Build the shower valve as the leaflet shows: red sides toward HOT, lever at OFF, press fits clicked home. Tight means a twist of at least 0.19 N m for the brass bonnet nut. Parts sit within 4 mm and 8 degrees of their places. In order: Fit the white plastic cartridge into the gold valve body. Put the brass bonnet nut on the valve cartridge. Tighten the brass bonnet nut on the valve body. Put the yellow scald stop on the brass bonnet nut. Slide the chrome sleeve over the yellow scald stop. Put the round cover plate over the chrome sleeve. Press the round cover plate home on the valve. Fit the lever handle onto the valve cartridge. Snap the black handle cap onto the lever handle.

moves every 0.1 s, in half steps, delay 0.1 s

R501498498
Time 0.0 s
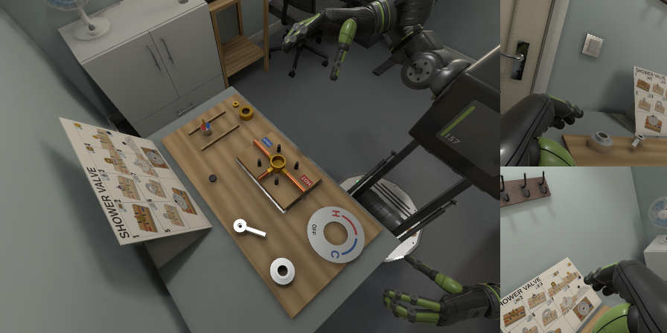C562 R524589355442549435419474553096t515488623i521606624m504606625r487607622l472604602e571594445 L571650255428544553569536563096t515512623i521394624m504394625r487393622l472396602e686681242

R501492498 L501494498
R501478498e500482500 L501478498e500482500
R501462498e500466500 L501462498e500464500
R500454500e502456501 L500454500e500456500
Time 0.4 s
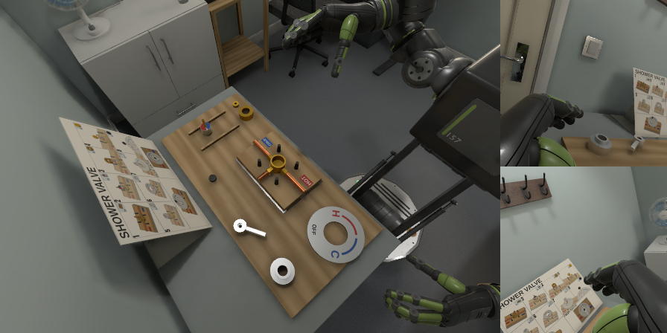C562 R524585355442548435419474553096t515488623i521606624m504606625r487607622l472604602e571590445 L571645255428544553569536563096t515512623i521394624m504394625r487393622l472396602e685677241

R500456500e502456501 L500456500e500456500
R503462499e496462501 L500464500e505458504
R503480499e496478501 L503480499e505474504
Le502494501
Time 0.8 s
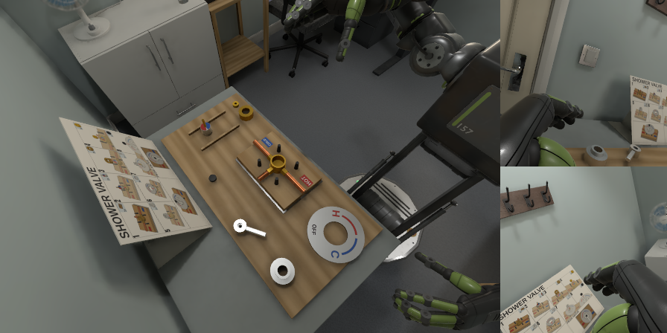C562 R524577355442549435419474553096t515488623i521606624m504606625r487607622l472604602e571582445 L571638255428544553569536563096t515512623i521394624m504394625r487393622l472396602e686669242

hold
L500496500
hold
hold
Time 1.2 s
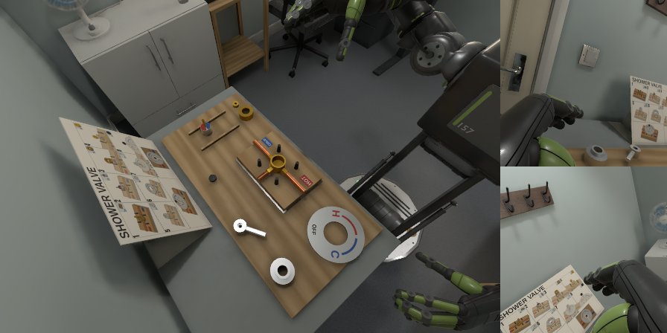C562 R524578355442549435419474553096t515488623i521606624m504606625r487607622l472604602e571582445 L571638255428544553569536563096t515512623i521394624m504394625r487393622l472396602e685669241

hold
Ri501500500r500487501l500497502
Ri502500500m501500500r500460494l502476507
Rm502500500r502439468l506444494
Ri502500500m502500500r503448451l507439465
Rr502475452l505461454
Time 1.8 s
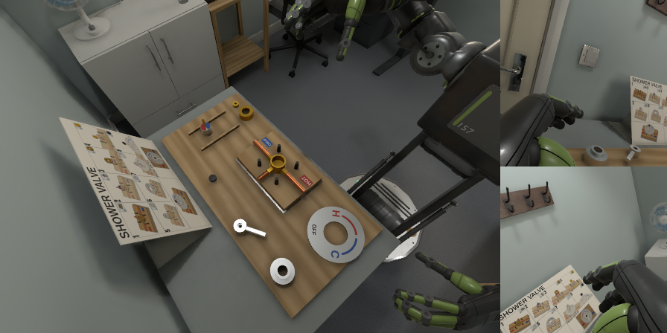C562 R524578355442549435419474553096t515488623i523605624m505606625r488553604l475562606e571582445 L571638255428544553569536563096t515512623i521394624m504394625r487393622l472396602e685669241

Rr501495473l502489464
Rl500500487
Rt500502501i500497501m500498500l500501494
R496502501503498499500t500512501i500485501m500488500r500500499 L497498503498502499500
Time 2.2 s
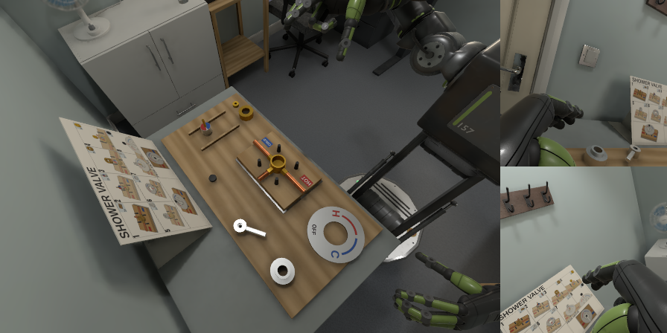C562 R524578355442549435419474553096t515488623i524605624m506606625r490540567l479538562e571582445 L571638255428544553569536563096t515512623i521394624m504394625r487393622l472396602e685669241

R487510502505498497500 L492498512495506496500
R463530511514494496500t500514501i500489500m500488500 L474496534485516489500
R436554522525488493500t500512500i500490500m500488500 L453494556472528483500
R412570526534484492500t500511500i500496500m500488500 L436494576462536481500
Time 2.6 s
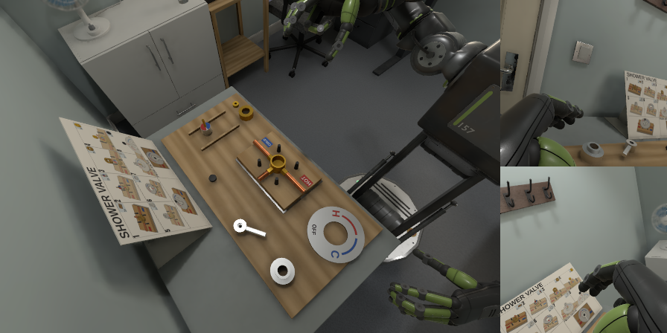C562 R519583356446555437417472548075t515502625i524590626m506593625r490540566l478539560e565595446 L567638260435552555576537554096t515512623i521394624m504394625r487393622l472396602e675665236

R399578526540482492500t500505500i500496500m500495500e435652460 L428494588455540483500
R395582527544482493500t500501500i500501500e459628464 L428500592451542488500
R398580530545482498500t500514499i499493500m500494499r500500499l501500499e486580477 L432508594449542494500
R402576529544482501500t500502500i500499500m500498500r501500500l501500500e501540492 L436524593451542501500
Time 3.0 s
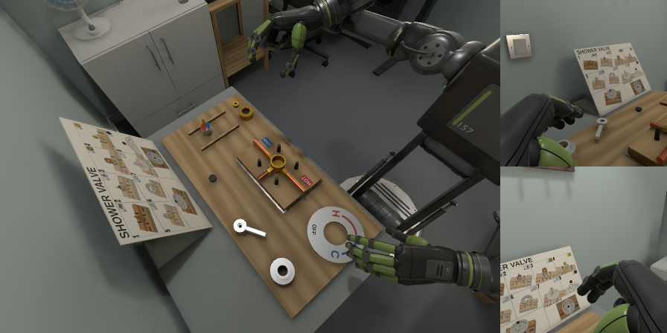C562 R497601362457575449410466526061t515509625i524585626m506585625r490540566l478539560e556622439 L552639279459577549591539515096t515512623i521394624m504394625r487393622l472396602e648655233

R404574530543484503500t501519497i499490499m500490498r500500498l500500499e507512504 L441538590454540506500
R402576529542486507500t500495500i500501499m500501500r500500501l500500501 L454538571464530507500
R400576529542486512500 L469526545477520507500
R400578529542486513500t499489501i501504500r500500501 L484512522487510506500
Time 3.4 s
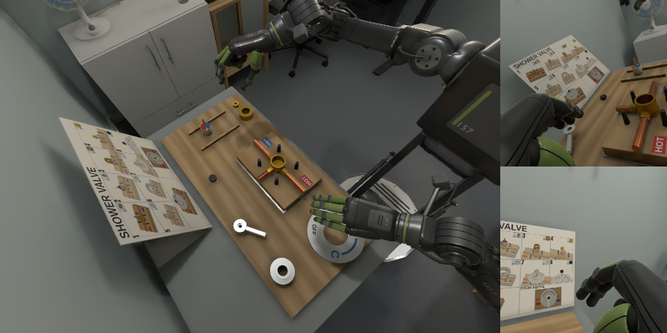C562 R475619369460587470409459503045t516519624i523579625m506579624r490540565l479539559e556622439 L540647295468589533589540479096t515512623i521394624m504394625r487393622l472396602e633650238

R402576531539488515500
R406576531537488516500
R411578528534490517500
R429578524526492517500
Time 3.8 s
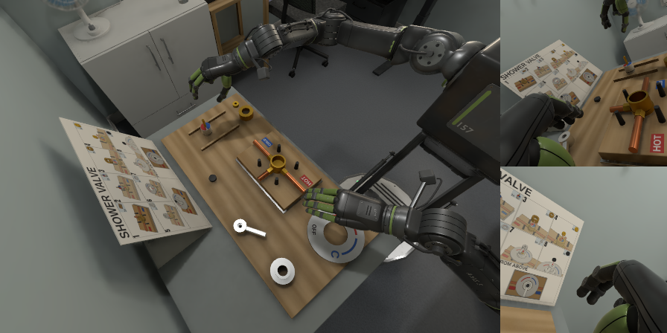C562 R454638376454588491414453481056t515511624i524582625m506582625r490540566l479539560e552629433 L538648297467589530588541475096t515512623i521394624m504394625r487393622l472396602e632650239

R455576517517494514500
R478560510510498509500
R494540504
R502518501 L504498499
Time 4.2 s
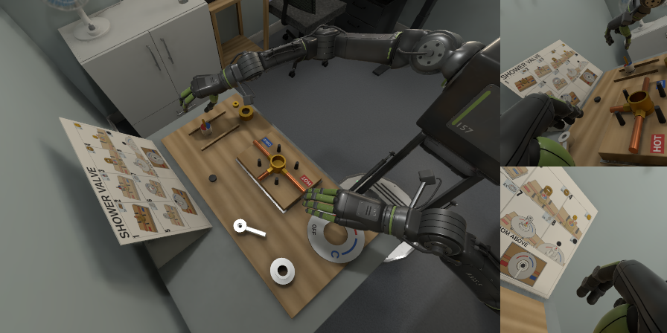C562 R444653379447585499419449472056t515511624i524582625m506582625r490540566l479539560e552635430 L538648297467589531588541475096t515512623i521394624m504394625r487393622l472396602e632650239

hold
R502496501500500500500
hold
hold
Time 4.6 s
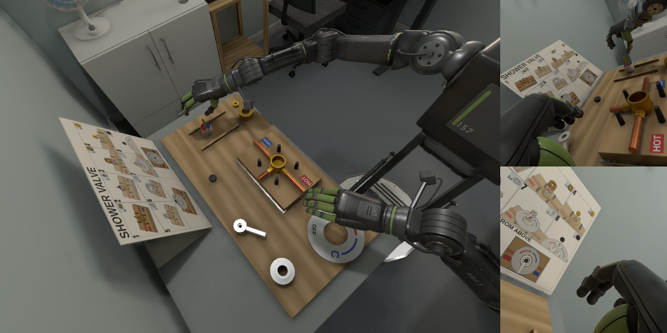C562 R444655379447585499419449473056t515511624i524582625m506582625r490540566l479539560e552636430 L538648297467589531588541475096t515512623i521394624m504394625r487393622l472396602e632651239

hold
R504494499
R506492500 L504496499
hold
L504496499
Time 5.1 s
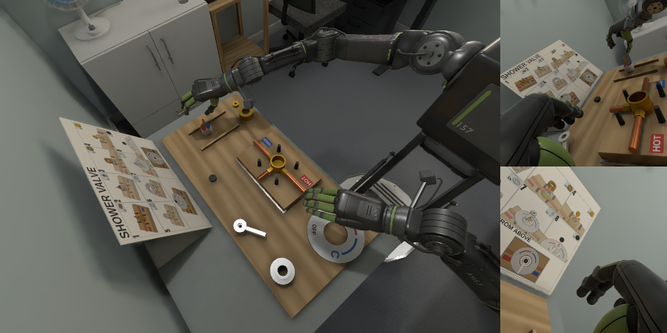C562 R445654379447585499419449473056t515511624i524582625m506582625r490540566l479539560e552635430 L539648297467589531588541475096t515512623i521394624m504394625r487393622l472396602e632650239

hold
hold
R503496497501500492500
R503494499500500479500
R500494500501500456500e460500449
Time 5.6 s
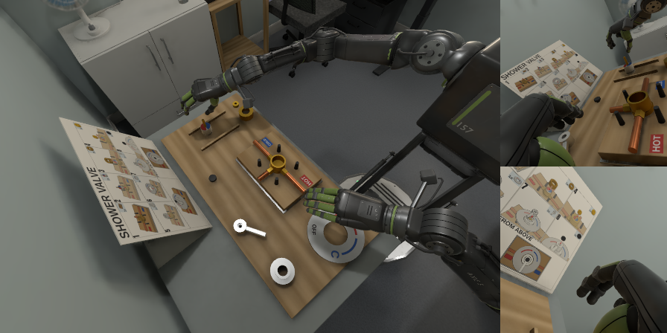C562 R445654379453588500415455472056t515511624i524582625m506582625r490540566l479539560e550634429 L539648297467589531588541475096t515512623i521394624m504394625r487393622l472396602e632650239

R499498497502498435500e439510403
R502512488498496434500e437500389
R504528487498498447500
R506542496501500471500
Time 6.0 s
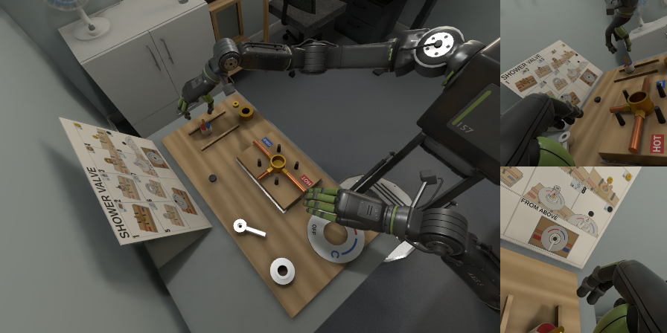C562 R445658377496600500404496471056t515511624i524582625m506582625r490540566l479539560e539633409 L538648297467589531588541475096t515512623i521394624m504394625r487393622l472396602e632650239

R506548502501502490500
R505552504
R504548501t500506500i500495500m500495500
R503540499
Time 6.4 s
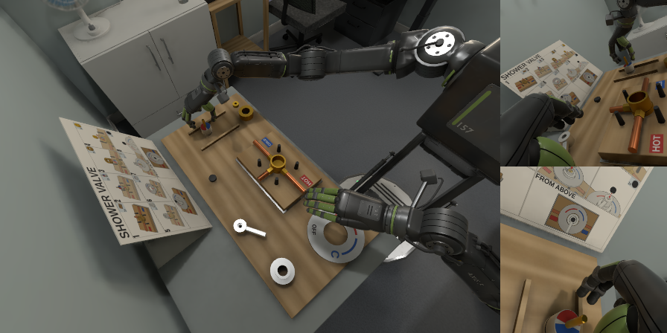C562 R446669378501600500404501471054t515512624i524581625m506581625r490540566l479539560e539636408 L539648297467589531588541475096t515512623i521394624m504394625r487393622l472396602e632650239

R503526499i500495500
R502512501t500504500i500495500m500496500
Rt500504500m500496500
R504498499t500504500i500495500m500496500
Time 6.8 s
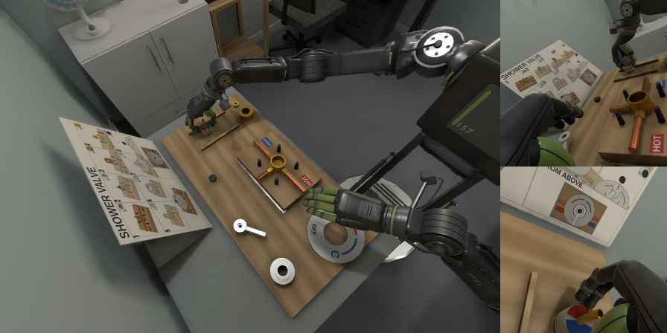C562 R446674378501600500404501471042t515518624i524575625m506575625r490540566l479539560e540638408 L539648297467589531588541475096t515512623i521394624m504394625r487393622l472396602e632650239

Rt500504500i500496500m500496500
Rt500504500i500496500m500496500
Rt500504500i500496500m500496500
Rt500499500i500496500m500496500
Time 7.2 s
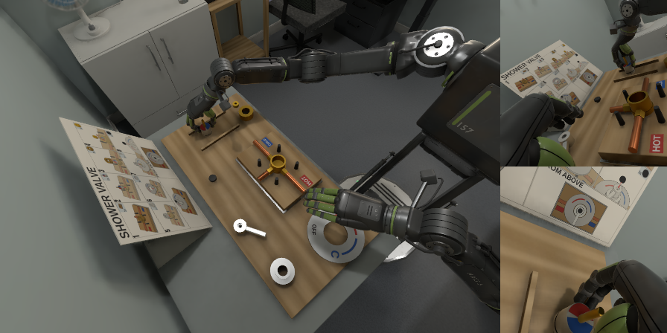C562 R446674377501600500404501471033t515521625i524570625m506570625r490540566l479539560e540638408 L539648297467589531588541475096t515512623i521394624m504394625r487393622l472396602e632650239

Rt500499500i500501500m500496500
Rt500507499i499498500m500499500l500500499
Rt502520495i499494498m500495498r500500497l500500498
R502494501t502528492i498488497m500491496l501500497
R504478499500498500500t502520495i499490498m500492497r500500497
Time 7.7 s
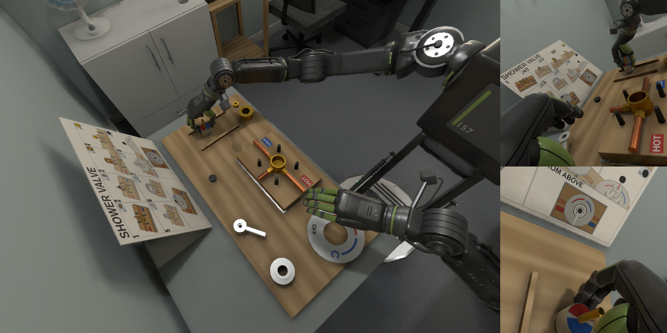C562 R446674378501600500404501471031t515524624i524570625m506570625r490540565l478539559e540638408 L539648297467589531588541475096t515512623i521394624m504394625r487393622l472396602e632650239

R508456496500496500500t501520495i499488498m500490497r500500497l501501497
R524428485500482500500t502520495r500500497
R548408469500464500500t502521494i498488497r500500497l500500498
R572406454500446500500t502524493i498487496m500489496r500500497l500500498
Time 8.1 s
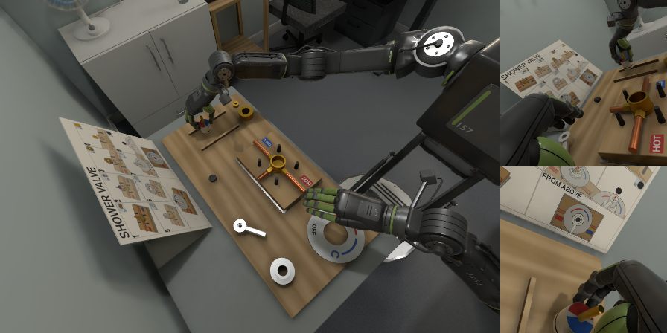C562 R451660374501600500409501459030t515524624i524569626m506569625r490540561l479540555e540635410 L539648297467589531588541475096t515512623i521394624m504394625r487393622l472396602e632650239

R590416441498430499500t503527491i498486495m500487495l500500498
R599448435499422497500t503528491i498485496r500501497l500501498
R601478434501422498500l500501498
R602496432501420498500
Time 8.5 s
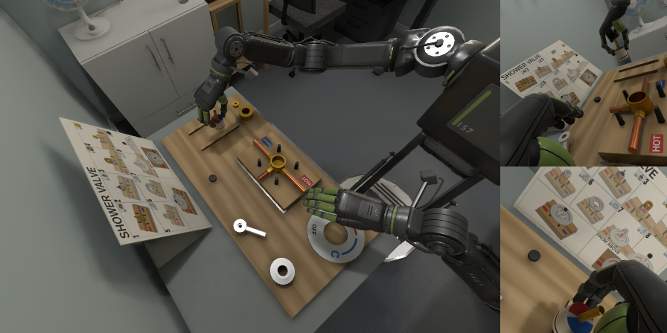C562 R468649364501600501438501422030t515524624i525569625m506569625r490541558l479540553e541634413 L539648297467589531588541475096t515512623i521394624m504394625r487393622l472396602e632650239

R602498432499420497500
R601498434499420497500r499501499l500501499
R601498434499420497500
R602496432499420497500e488506467
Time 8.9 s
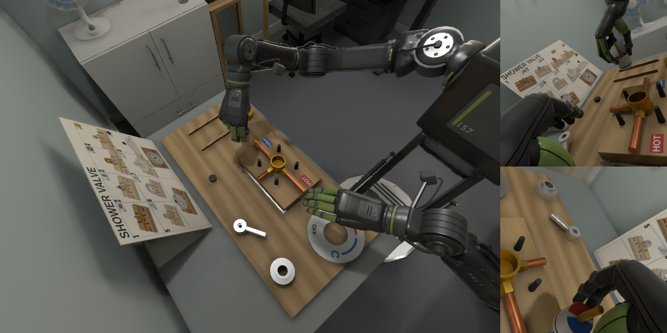C562 R492649348500600501499501400030t515524624i525569625m506569625r490542556l478541551e540637410 L539648297467589531588541475096t515512623i521394624m504394625r487393622l472396602e632650239

R594498436501426498500t504528491r500502499e486494472
R578508447501440498500e488488484
R558518462499456497500e495494490
R533524481499476497500
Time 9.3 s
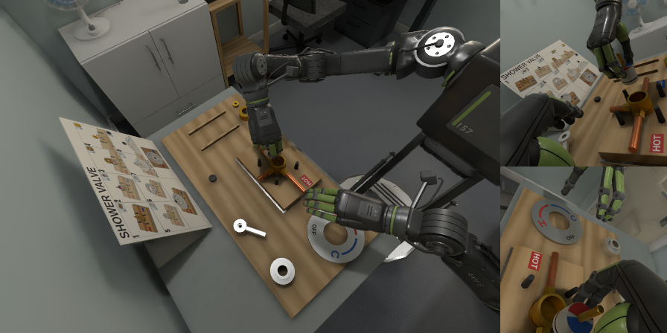C562 R507650338500600502540502408030t515524624i525569626m506569625r490543556l478542551e538636406 L539648297467589531588541475096t515512623i521394624m504394625r487393622l472396602e632650239

R513524492
R505516497500498500500
hold
hold
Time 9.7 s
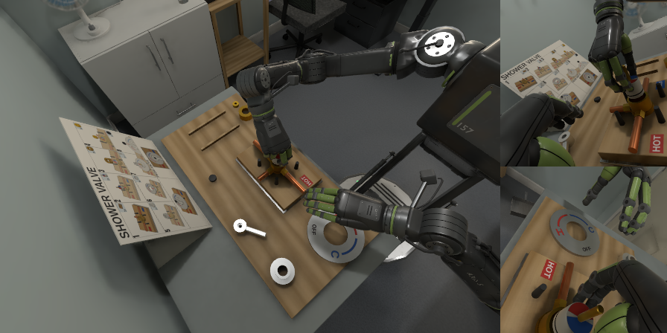C562 R510655336501600502547501412030t515524624i525569626m506569625r490543556l478542551e539637406 L539648297467589531588541475096t515512623i521394624m504394625r487393622l472396602e632650239

hold
R502502501499502497500
R502508501497502497500
R502508501496502499500
R504506499
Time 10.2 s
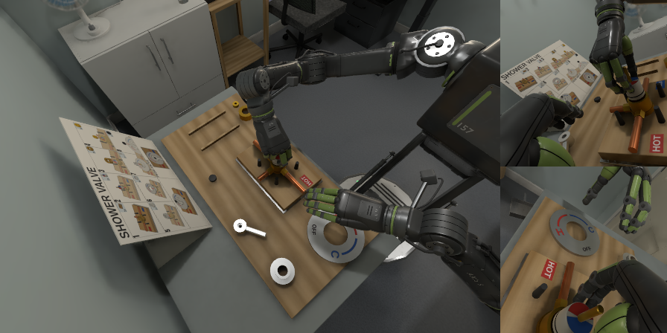C562 R510656336502600500546499411030t515524624i525569626m506569625r490543556l478542551e540638407 L539648297467589531588541475096t515512623i521394624m504394625r487393622l472396602e632650239

R504504499
R503504499
R503502499
hold
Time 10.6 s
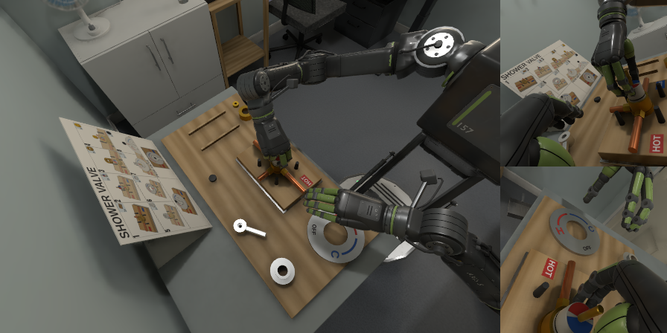C562 R510658336502600500545499411030t515524624i525569626m506569625r490543556l478542551e540639407 L539648297467589531588541475096t515512623i521394624m504394625r487393622l472396602e632650239

hold
hold
R502506501
R502514501500502500500
R502518501
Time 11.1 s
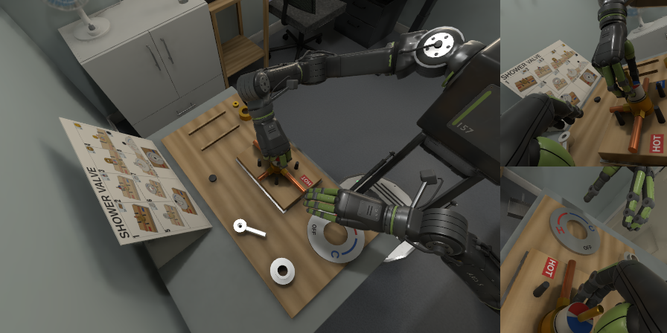C562 R510659336502600500545499411030t515524624i525569626m506569625r490543556l478542551e541640408 L539648297467589531588541475096t515512623i521394624m504394625r487393622l472396602e632650239

R503514499t503521494i498489497m499490496
R504508499t501507499i499496499m500497499
R504502499t500499500i500501500m500501500
Rt500497500i500503500m501503500
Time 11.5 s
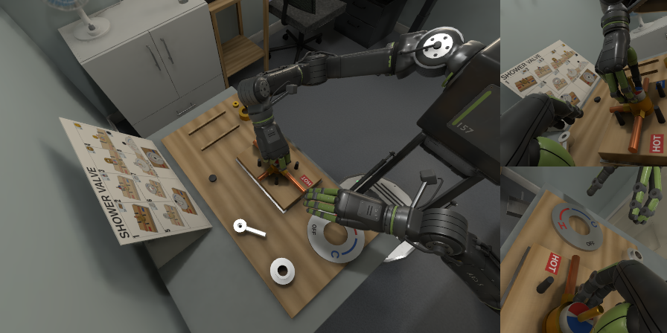C562 R510662336502600500545499411031t516523624i524570626m506569625r490543556l478542551e541641408 L539648297467589531588541475096t515512623i521394624m504394625r487393622l472396602e632650239

Rt500496500i500505500m500505500
R503496499t500492500i500509500m500510500r500498504l500498504
Rt500494500i500506500m500508500l500499503
Ri499503500m500504500r500498507l501498506
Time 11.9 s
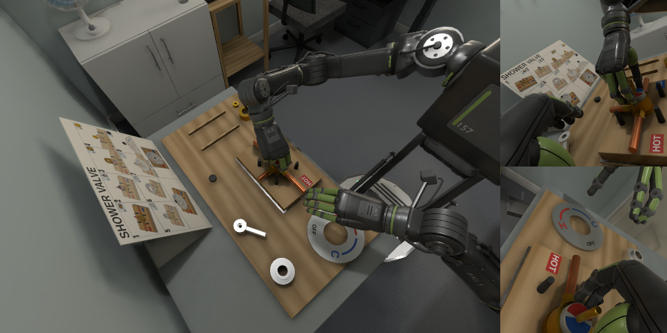C562 R510662336502600500545499411045t515517625i524577626m506577625r490542558l478540553e541641408 L539648297467589531588541475096t515512623i521394624m504394625r487393622l472396602e632650239

Rr500500504
R504494501t500501500m500499500r500500504l500500503
R504482499501500503500r500500502l500500502
R506470500t500507500i500494500m500495500r500499503l500500502
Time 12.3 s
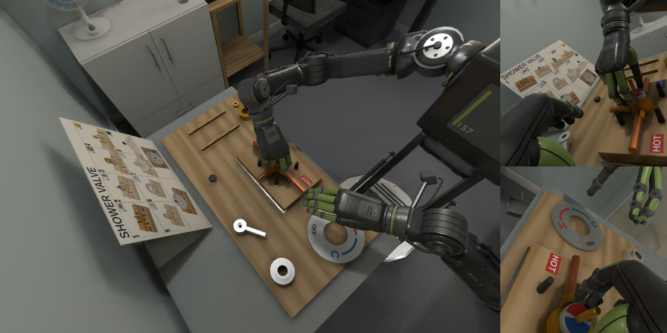C562 R510662336502600500545499411048t515516624i524578626m506578625r490541563l478540557e541640408 L539648297467589531588541475096t515512623i521394624m504394625r487393622l472396602e632650239

R506474500501500503500t500512500i500488500m500489500
R504484499499500502500t500512500i500488500m500489500
Rt500511500i500488500m500488500
R502500501t500503500i500494500m500495500
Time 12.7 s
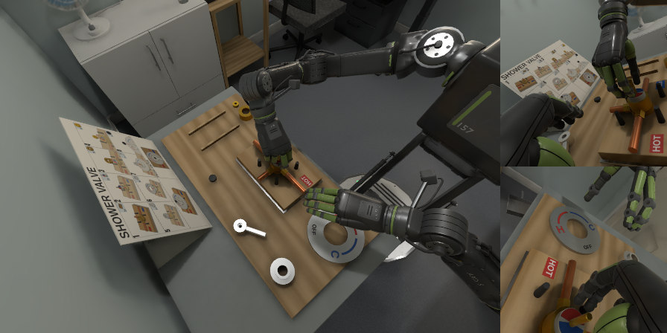C562 R511657336500600500545500411025t515527625i524567626m506568625r490540566l478539559e540639408 L539648297467589531588541475096t515512623i521394624m504394625r487393622l472396602e632650239

R502508501t500503500i500495500m500495500
R504516501t500501499i500497499m500499500
R504522499t500511497i499494498m500495498r500500499l501500499
R503526499t500505499i500498499m500498499r499500500l501500500
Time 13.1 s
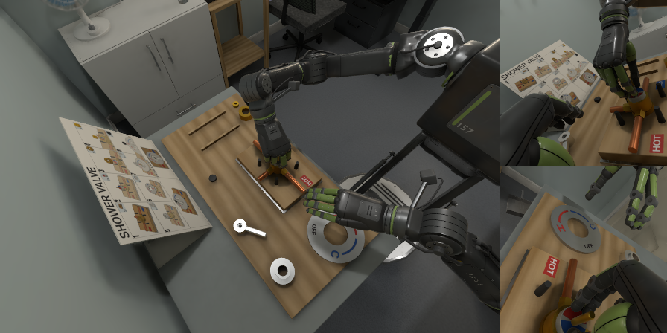C562 R511659336500600499545499410016t515530624i524560625m506562625r490540566l478539559e541640409 L539648297467589531588541475096t515512623i521394624m504394625r487393622l472396602e632650239

R502536501502500501500t501515496i499494498m500494498r500500498l500500498
R502544501t502524491i498489496m499492496r500500497l500500497
R502544501t503528489i498487496m499490496
R501542498t503525491m500495498r500500497l501501498
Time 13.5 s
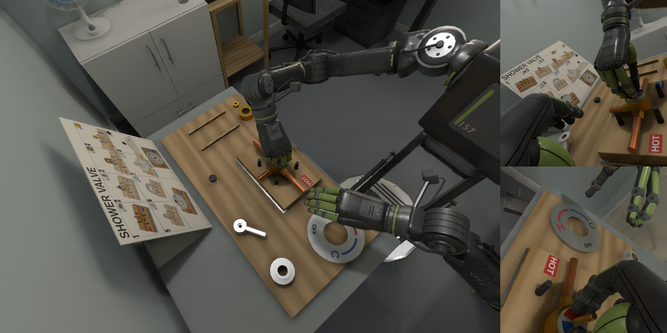C562 R511660337498600499544500410007t514533623i523555623m506555622r490540563l478539557e542640409 L540647297467589531588541475096t515512623i521394624m504394625r487393622l472396602e632650239

R502524492t503518495i500495499m500498500r500500497l501501498
R504508495t502513497i500498500m500500501l501501498
R504494495t501507498i500501500m500503501r500501498l500500498
R504482495t501504499i500502501m500504501l500500499
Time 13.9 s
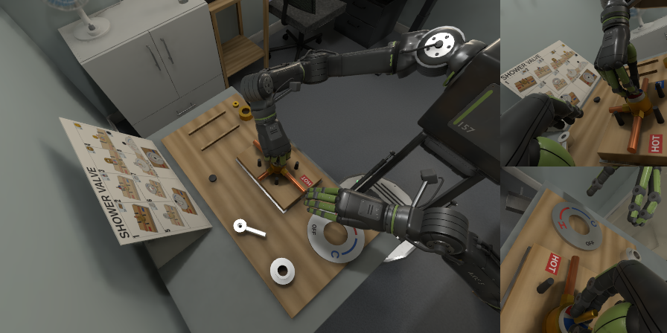C562 R510660337500600501544501410005t515535623i523554624m506556623r490540560l479540554e541640408 L539648297467589531588541475096t515512623i521394624m504394625r487393622l472396602e632650239

R506474496t500495501i500507502m500508502r500500501l500500501
R507472498t499486502i501514502m500514502r500499503
R504482499t499482502i501519501m501517502r500499506l501498503
Rt500484501i500515500l501498503
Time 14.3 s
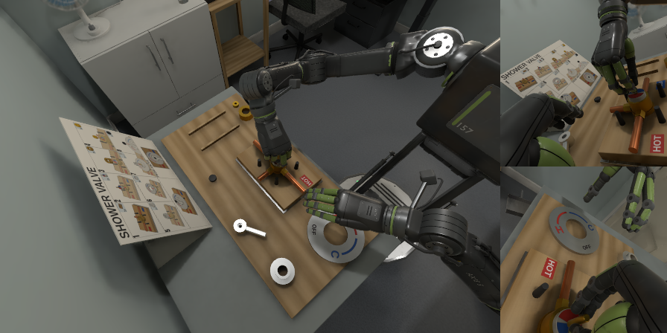C562 R511656336500600500545500410021t515529624i524565626m506567625r490540562l479540555e540638408 L539648297467589531588541475096t515512623i521394624m504394625r487393622l472396602e632650239

Rm500507500r500501503l500498503
Rl500500502
R504498499i500501500r500500501
R504498499l500501501
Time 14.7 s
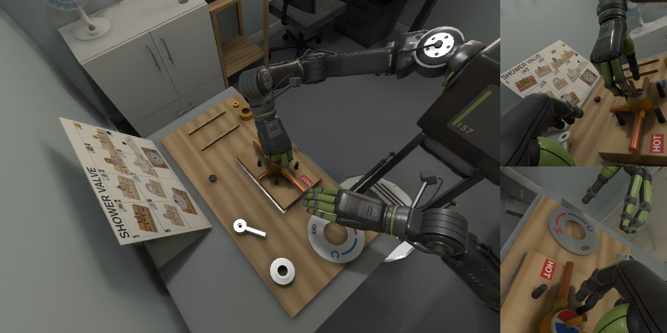C562 R510656336500600500545500410045t515517625i523576626m506577625r490540566l479538559e540638408 L539648297467589531588541475096t515512623i521394624m504394625r487393622l472396602e632650239

R504500499
hold
hold
hold
R503482499t500489500i500512500m500511500
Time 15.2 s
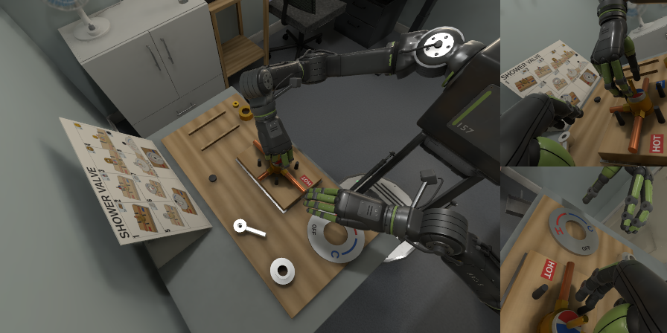C562 R511656336500600500545500410045t515517625i524576626m506577625r490540566l479539559e540639408 L539648297467589531588541475096t515512623i521394624m504394625r487393622l472396602e632650239

R502464501t500487500i500514500m500513500
R501452504499502502500
R497450516499504504500m500505500
R486466544499506510500
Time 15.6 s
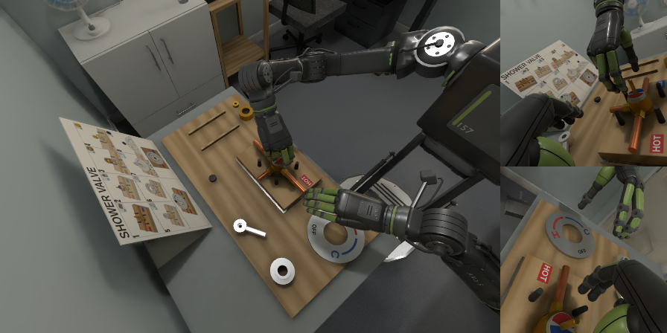C562 R510649337499600500544500410070t515505625i524590626m506589625r490540566l479539559e539635407 L539648297467589531588541475096t515512623i521394624m504394625r487393622l472396602e632650239

R474488574497512516500
R466498594497516522500
R462500603498516525500
R465510596499516523500
